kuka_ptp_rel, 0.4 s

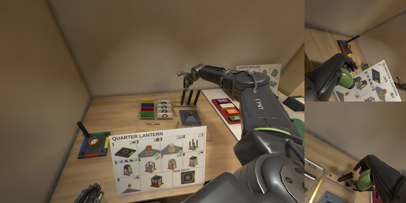R joints 91 56 -114 50 88 -39 29, 608 -573 187, 1 0 -100, 89 -46 0, 18, tips 15 24 124, 15 70 125, 6 44 74, -10 40 66, -22 39 60. L joints -48 11 -4 125 118 -22 -12, 272 99 151, 42 -90 8, -88 -39 26, 26, tips 15 -27 124, 21 -67 125, 4 -67 126, -12 -68 122, -27 -70 109. Torso joints 465. Base. Camera 96 -40 681, 67 -34 -67, -45 -89 0

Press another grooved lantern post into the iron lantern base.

R: PTP_REL {A1 -3.49, A2 -1.14, A3 0.74, A4 -2.01, A5 0.56, A6 2.52, A7 -0.19}
R: GRIP(18.1)
L: GRIP(25.5)
